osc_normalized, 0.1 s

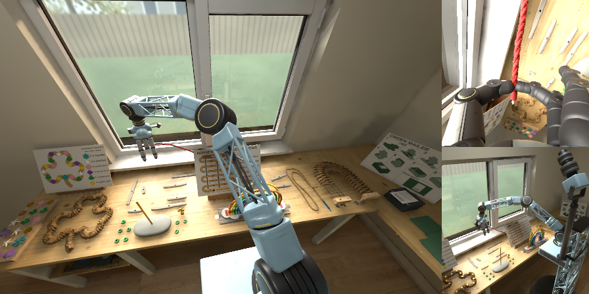R 792 500 324, 13 8 -99, -96 -24 -15, 0, tips 0 -14 158, 30 95 176, 0 10 160, -30 94 176. Base. Camera 23 188 905, 75 -14 -65, -19 -98 0

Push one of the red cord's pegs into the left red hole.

[0.006, -0.040, 0.129, 0.013, -0.024, 0.000, 1.00, 0.000, 0.000, 0.000, 0.000, 0.000, 0.000, 0.000, 0.000, 0.000, 0.000, 0.000, 0.000, 0.000, 0.000, 0.000]
